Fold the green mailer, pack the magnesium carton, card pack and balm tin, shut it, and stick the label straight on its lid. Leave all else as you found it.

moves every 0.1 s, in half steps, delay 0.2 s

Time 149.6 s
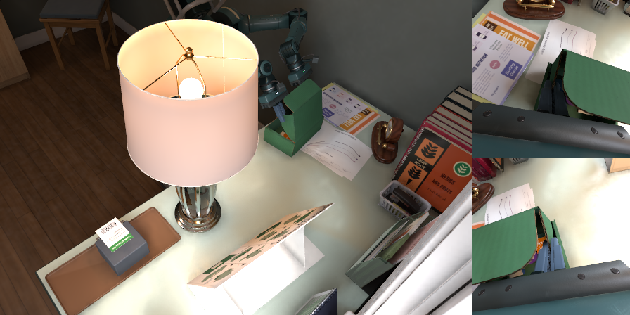C549 R553750517549574454430503429002e466704496 L583750553554573458442496419002e575714648

R486526510476494475500 L494534513484504470500e501528524
R487526508475494476500 L497536512485504471500e500528519
R488526507476494477500 L497534512487504472500e500532514
R494516506485496486500 L499526509491502480500e501524506
R498504503494498494500
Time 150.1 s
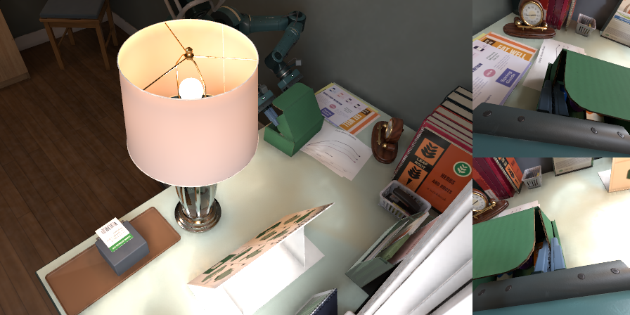C549 R549757519567547442434501425002e467708495 L580757556567546443436497423002e575723656

hold
hold
L506506499504498501518
L503504502504500501521
L481488521
L463468543506502499511
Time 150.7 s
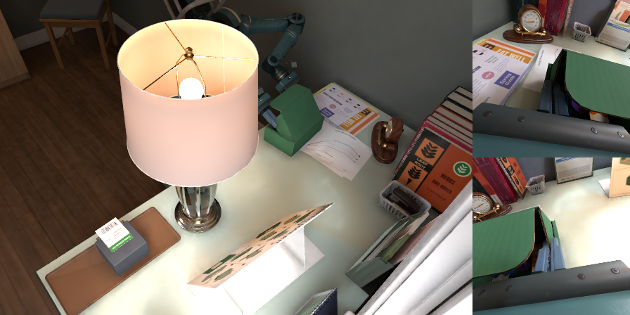C549 R549758520568544441434501425002e467709496 L579759557568544441436498423009e575724656

L488462559521510504500
L527464565537518510500
L538460544545528512500
L530454517545536515503
L521450497544542517500e495452492
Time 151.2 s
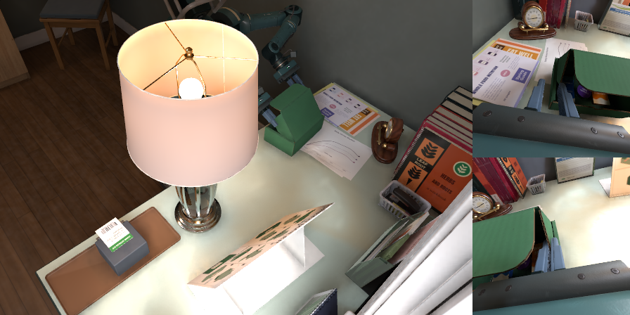C549 R549757520568544441434501425002e467709496 L579751570561558445428510431024e570717673

L514450490544544517503e505452467
L510450488544544517500
L507454486543544518510
L496464476539546521500
L486476467534548522518
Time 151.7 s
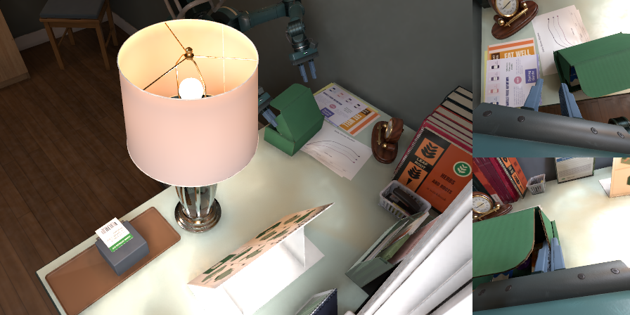C549 R549757520568544441434501425002e467709496 L585736568527588461405519476039e571705663

L478488457527550525500
L471496450523552527525
L467500448523552527500
L467502448520550528525
L463512440516550530500
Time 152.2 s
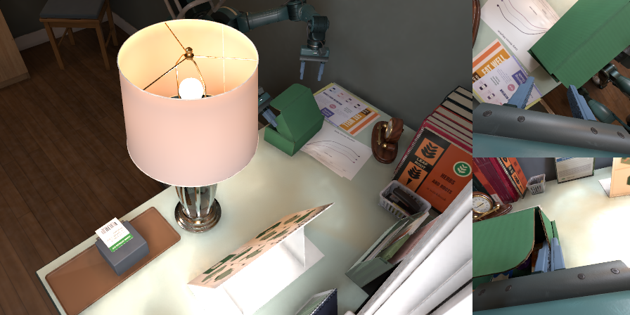C549 R549757520568544441434501425002e467709496 L579733558494598481402498522070e572700637

L457526434514548530518
L456538440510540528500
L460544452506530523497
L470548476501516513500
R500500500501500498518 L481546497499504504500
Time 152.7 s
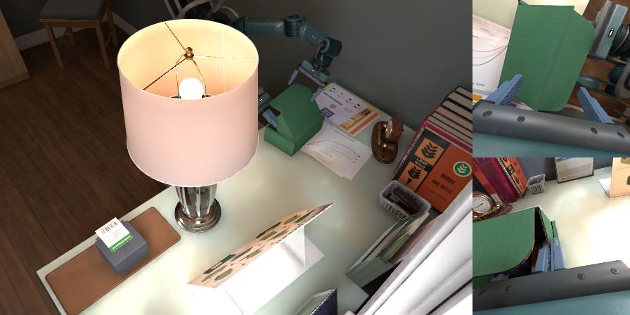C549 R549757520568544441434501425002e467709496 L567741541461592506427465559100e565706607

R502500501 L491526506
R497498505500502500517 L498508503
R476484522e505484508
R454470534502500501507
R442478498512496508500
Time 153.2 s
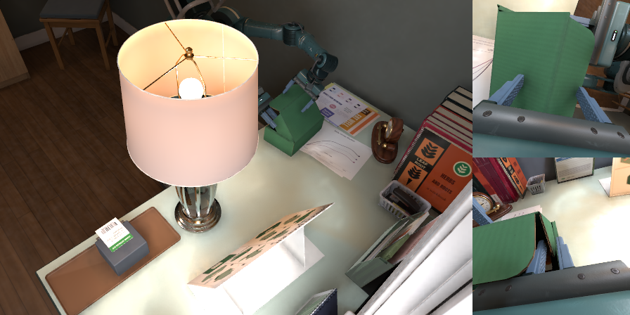C549 R547757521567544441434501425024e468707496 L564746541460591507429464561096e566709609

R445496450526494515521 L500502500
R475516424538490522500
R514528421546488528536
R541532426548488529500e453510481
R553532434547488526523
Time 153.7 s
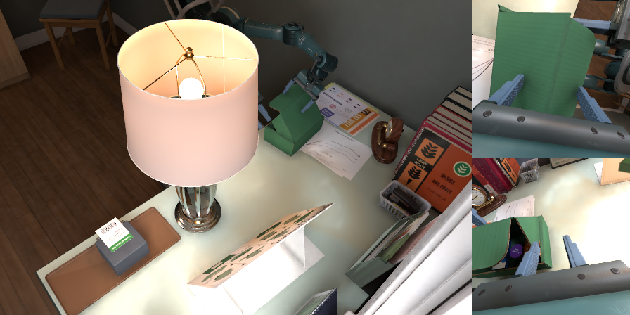C549 R537756512563565457438509422053e446707485 L564747541460591507429464561096e566710609

R553536456532490516500
R544542481516494508500
R524542496507498504500
R509536501
R503520502
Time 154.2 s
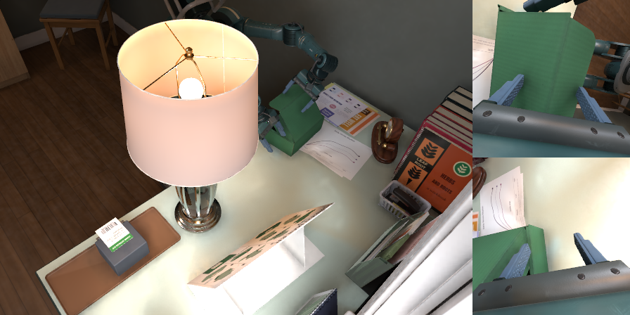C549 R550766501553584485441523422080e449713485 L564747541460591507429464561096e566710609

R499514502
R499514502
hold
L500504500498500499493
L501510503492500490500
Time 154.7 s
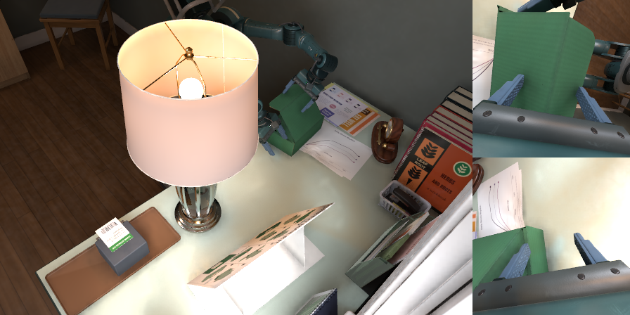C549 R550768501554583486442525423080e449714485 L564746541460591507429464561096e566710609

L501516506484500480485e522494547
L501518506480500475500e522490555
L501518503480500475488
L503518499479500474500
L503516499479500474487
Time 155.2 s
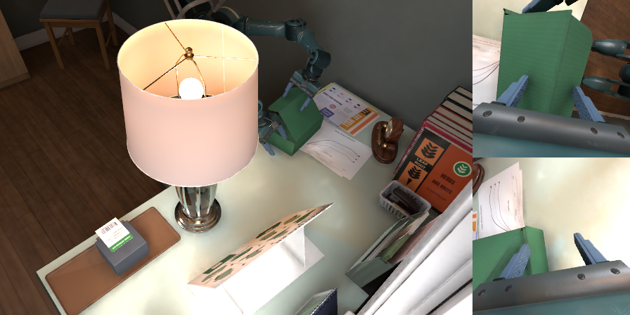C549 R550768501554583487442525423081e449714485 L564750542477597493425487565073e571708620

L504514498480500475500
L504512498481500478490
L504512498481500478490
L501512498481500478490
L502508497484500480500
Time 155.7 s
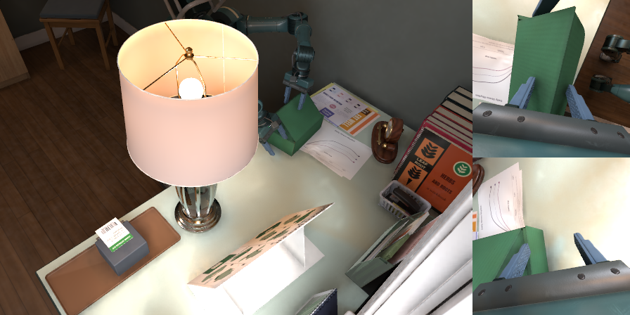C549 R550768501554583486442525423081e449714485 L564752541498597475425515565052e573708631

L501508498487500484500
L501510498490500486500
L503514499492500490500
L502516501492500490500
L501520503490498489497
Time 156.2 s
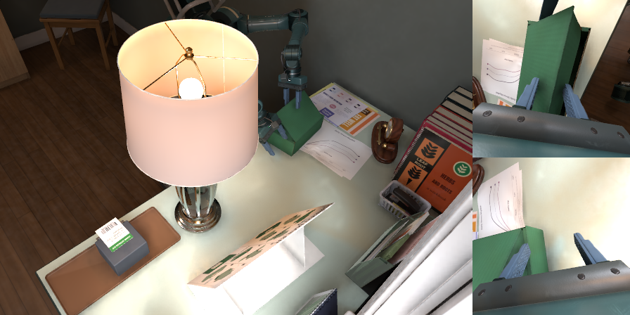C549 R550768501554583486442525423081e449714485 L564754542513591462430536561045e574709636

L498522503490498486508
L498524503488500485500
L498524503490500486490
L498520503492500490509
L499514502496500495500
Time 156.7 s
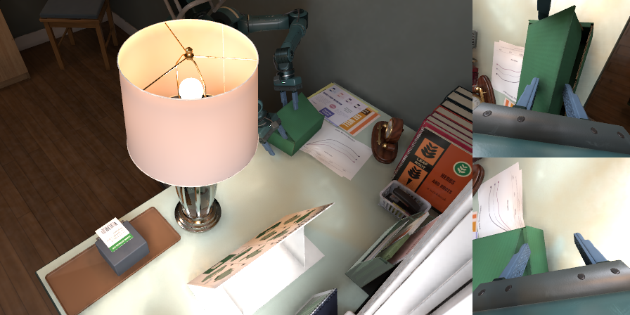C549 R551768501554583486442525423081e449714485 L562758543524584452435551556044e575711641

hold
hold
hold
R501502498500500500500 L501502498500500500500
hold
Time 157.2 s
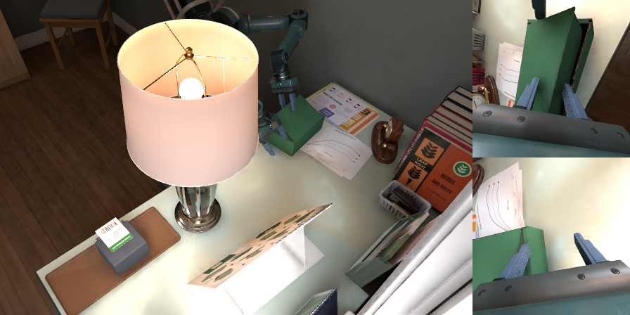C549 R550768501554583486442525423081e449714485 L562760543527582449437555555044e575712641

R500502500
hold
hold
L506502499
L507504500502498501500
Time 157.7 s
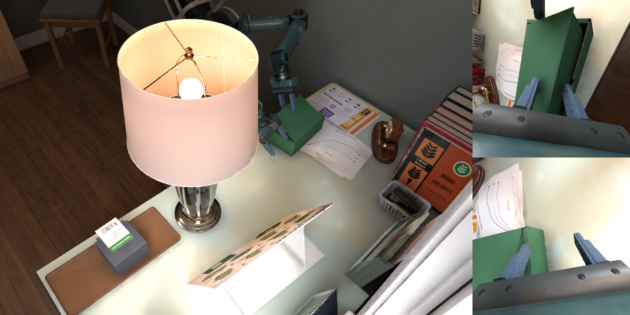C549 R551768501555583486442526423080e449714485 L562760543527582449437555555044e575712641

hold
hold
hold
L498508506508500510514
L492512512517502521526
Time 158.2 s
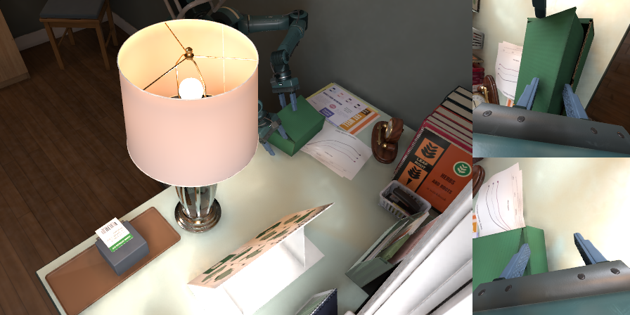C549 R551768501555583486442526423080e449714485 L562760543527582450436554555044e575712641

L487514516523502527500
L482516517524502530500
L482516512525500528500
L486516510523500527500
L488516507518500524500
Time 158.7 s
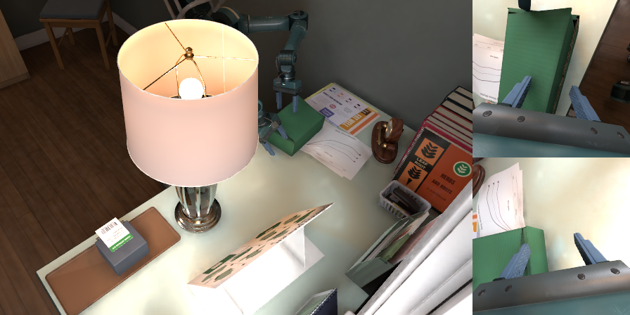C549 R551768501555583487442526423080e449714485 L559763547506594467428527563070e575712638

L491516506515500517500
L494516506511502512500
L495516504508502510500
L496516502
L499516502
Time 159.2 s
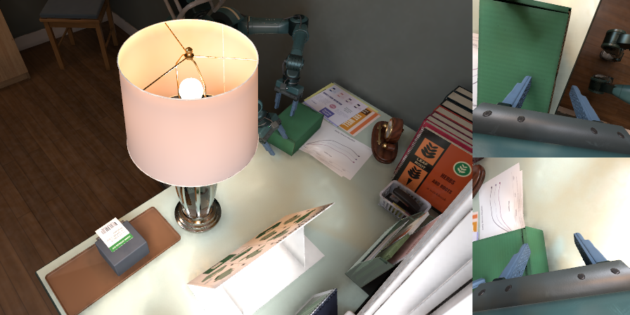C549 R551768501555583487442526423080e449714485 L557767548492597479425508566070e575715635

L500510500
R501500498 L500506500
R497484498499500502500 L500484500
R491464499498502503500 L500460500e497474498
R488452500498502503500 L498442499
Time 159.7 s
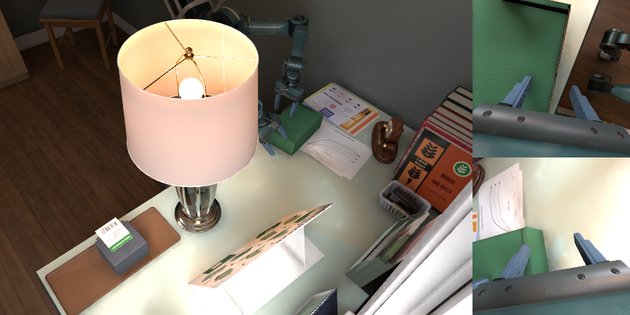C549 R550767501554583486442525423080e449714485 L557767549491598480425507566070e575715634

R489454498498500503500 L499444502
R494474498 L500468500
L500490500
hold
hold
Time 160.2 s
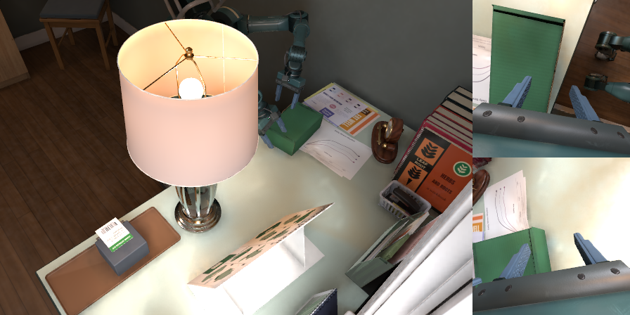C549 R548758501552584485441523423080e447709485 L557756549491598480425507566070e574709634

R449498493487486506495 L524496504505474503493
R396496487475470512490 L547490509511446505486
R377496484472464513500 L552488512511438505500
R378498485470464514494e388490489 L553490511511438505492
R378496485470464514500 L553490511513438506500
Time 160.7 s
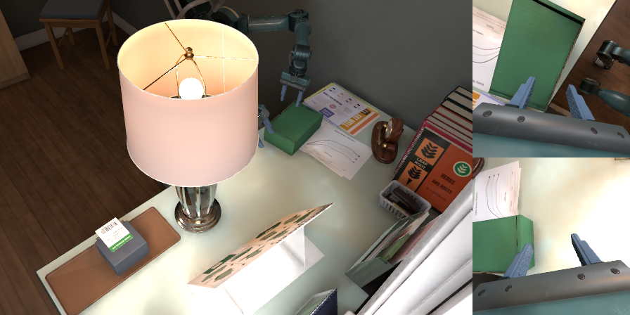C549 R530757498550585481455507411070e432708482 L565755550494598483408501540056e574708635

R378496485471464515495 L550488511511440505494
R378498478473464516500 L548490510511442505500
R380498467473464516496 L547490509509444504495
R384500455473466516500 L541490507509450501500
R387502446475468517496 L538490508507456500496
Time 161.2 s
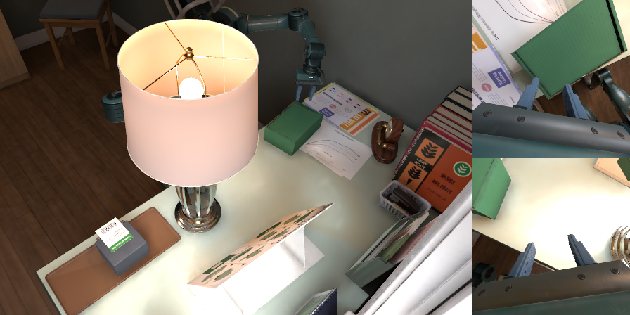C549 R497756492546585474488477403056e399712485 L579752553496600491402495482039e573705633

R390504438477470516500 L535492509507460500500e494486494
R394504436477472516495 L532494506506462499496
R393504433477472516500 L532494506506462499500
R394504431479472515497e430552571 L532494506504464501497
R398500429480474516500e445548562 L527494506504468501500
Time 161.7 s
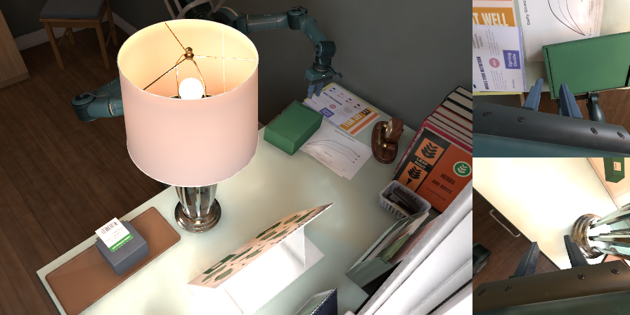C549 R467757475543585468520457412047e370726501 L589750555499600496416497445031e572703630

R401498426481476514500e459538555 L521496504506472499500
R401498421484478513500e470530545 L517496504503478499500
R405494419485480512496 L512496503503486499500
R412490416486484510500 L508500503503492499500
R415488414489488510500e498502503
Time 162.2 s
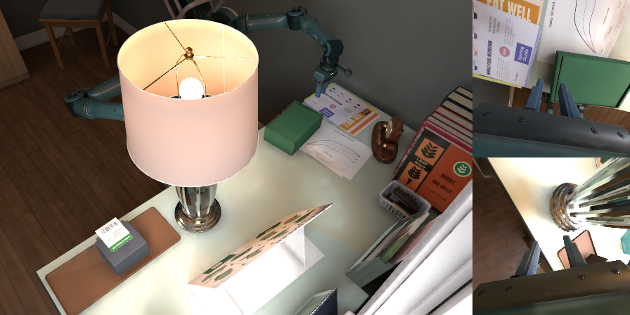C549 R439756454541584464544447428040e359735515 L594748556500600500432499427028e571701628

R415488414490488508500e505500492
R416488412492488509497e512496482
R421488408492490509500
R427490407493492507500 L501500498
R437496406494494506500
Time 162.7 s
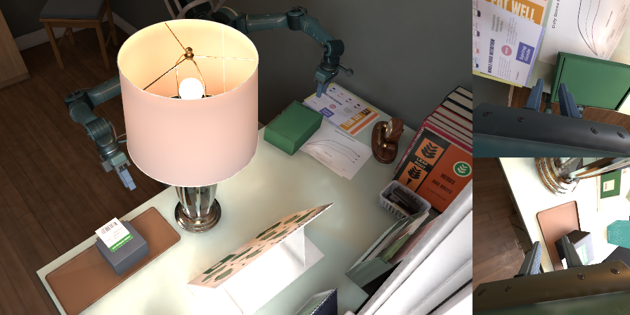C549 R414752427540583462557445439037e361734513 L595748556500600500433500426028e571701627

R450504405 L500500500
R463520418
R474532438
R489524466
hold
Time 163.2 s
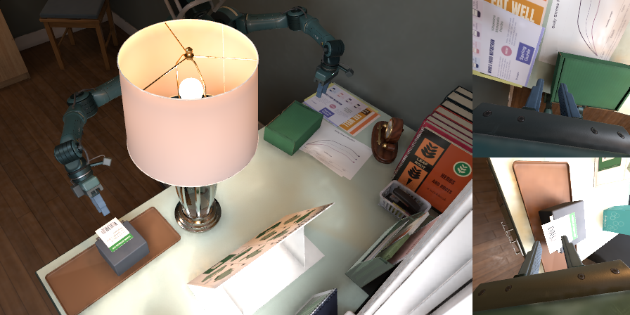C549 R403757406539583461559445441037e370726501 L595748556500600500433500426028e571701627

R501500498
hold
R503504499
R509514501
R514528500
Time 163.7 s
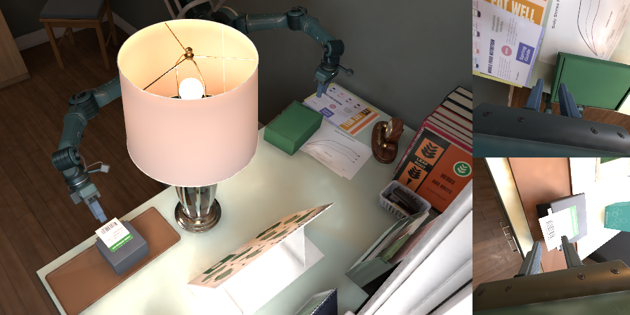C549 R403757405539583460559444441037e370725501 L595748556500600500433500426028e571701627

R513536499
R506534499500500500496
R505520496
R508504491500500500490
R509490489
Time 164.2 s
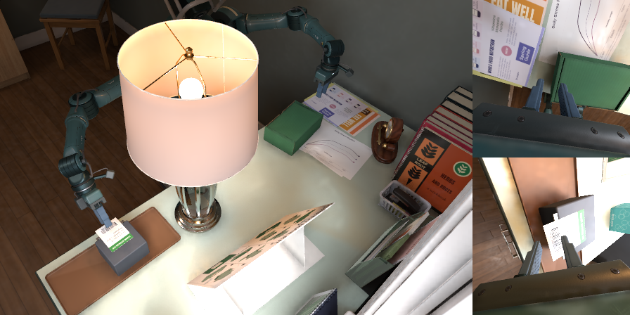C549 R406765405539583461559444441033e370725501 L595748556500600500433500426028e571701627

R507484493500500500491
R506484494
R506488494498500499491
R505494496
R502496497500500500491
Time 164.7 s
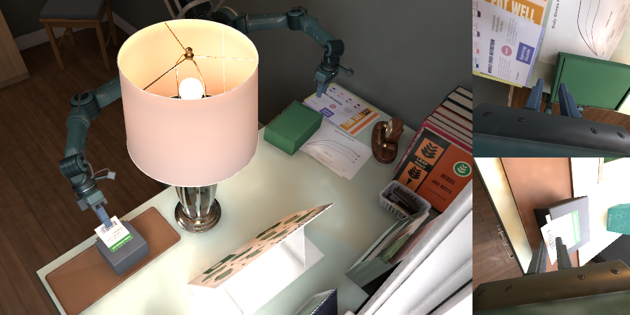C549 R408762403539583460559444441009e373724499 L595748556500600500433500426028e571701627

R502498497
R501502498
R499506502
hold
hold
hold
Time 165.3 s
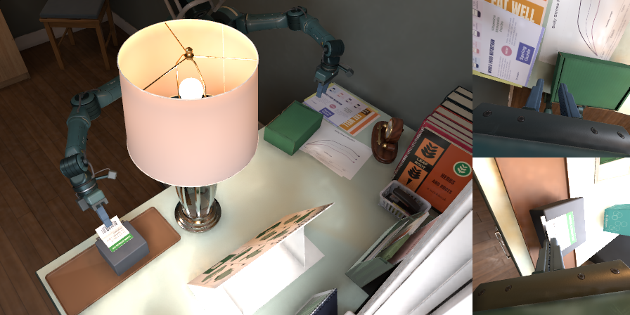C549 R409761402540583460558444442000e373723498 L595748556500600500433500426028e571701627

hold
R504488498
R508466491
R514444485
R517436485
R512420489
R506414494
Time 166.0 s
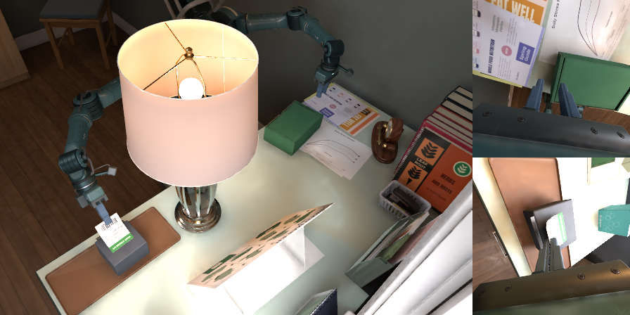C549 R411750400539583460559444441000e378720494 L595748556500600500433500426028e571701627

R504446498
R501484498
R498500499
hold
R500502507
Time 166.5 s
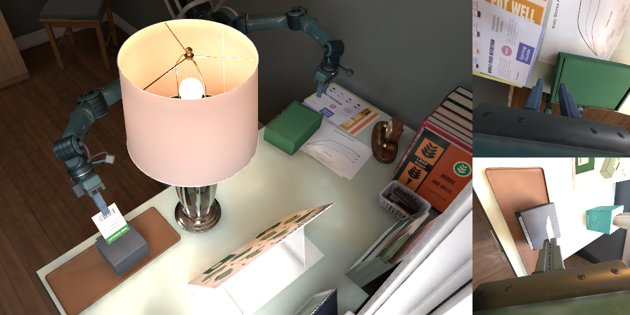C549 R412738399539583460559444441000e382716492 L595748556500600500433500426028e571701627

R501506539
R500506574
R501506594
R510510609e438564562
R520512620
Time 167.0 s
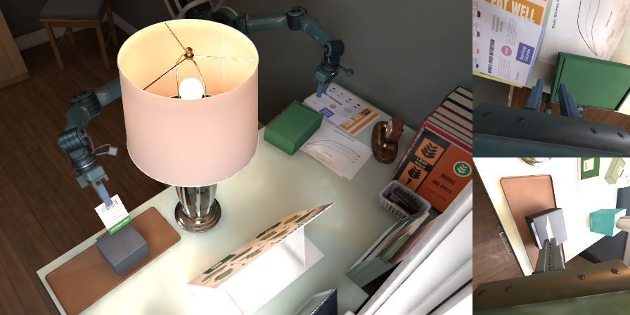C549 R412739413539583460559444441000e370725501 L595748556500600500433500426028e571701627

R539512619
R559512615
R576510602e486522525
R590510592e499514504
R596510587501498498500
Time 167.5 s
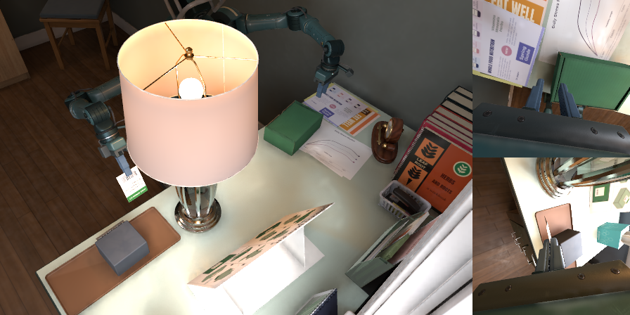C549 R427743447538583459559444441000e360737514 L595748556500600500433500426028e571702627

R600508584
R605506578
R612504570
R615502561502498497500
R621500553
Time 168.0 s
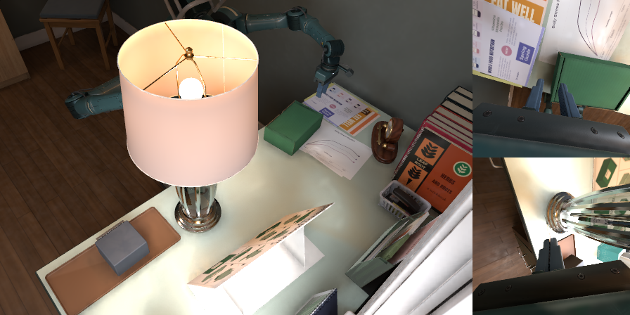C549 R452744466538583459559444441000e365730507 L595748556500600500433500426028e571702627

R624498545
R624496540
R622494544499498497500e613432445
R620492547498496496500
R618490553496496495500
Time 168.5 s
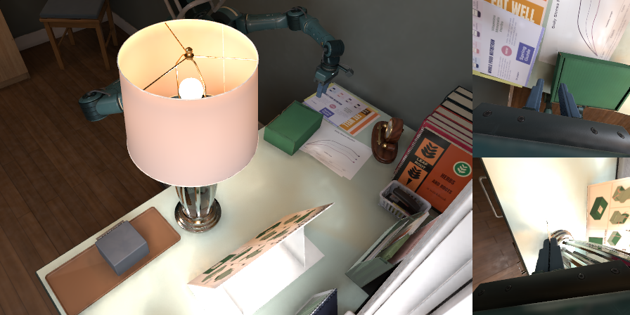C549 R485744479539583460559444442000e391712488 L595748556500600500433500426028e571702627

R617492559496496495500
R612490563495496492500e628458495
R611490568495496492500e624456507
R610490569495496492500
R607492570494496491500
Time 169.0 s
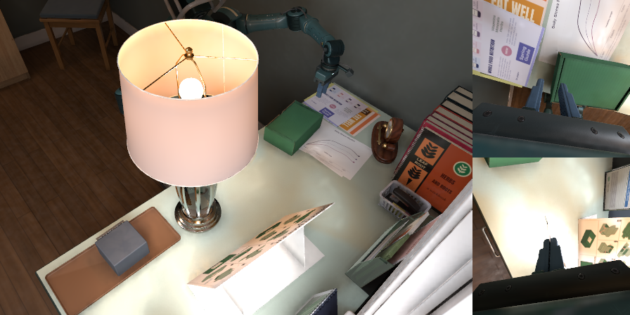C549 R517742496544579458558439446000e426699484 L595748556500600500433500426028e571702627

R603496572493494493500
R600500577493494493500
R595506581494496491500
R592510582494496491500e601494561
R591510583491494492500
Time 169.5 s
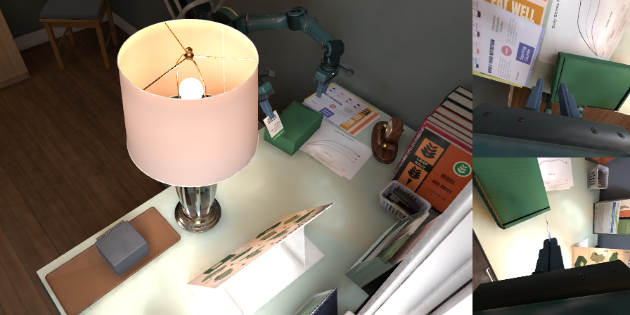C549 R545742517551573455555432452000e458695495 L595748556500600500433500426028e571702627

R588512581491494492500
R578522575494496494500
R558524557498498496500
R530514527
R508504505499498497500
